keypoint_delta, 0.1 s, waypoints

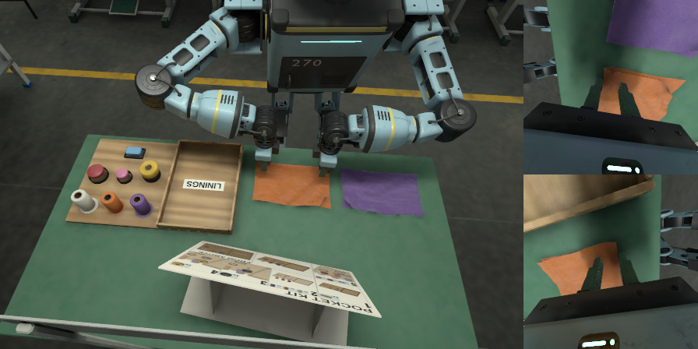R 13 895 597, 0 100 0, 12 0 99, 30. L 206 894 573, -1 100 0, -13 0 -99, 30. Base. Camera 920, 0 85 52, 100 0 0

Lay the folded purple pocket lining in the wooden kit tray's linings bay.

R501484501501499497502500497 L501485500500500500501500500 B500500500
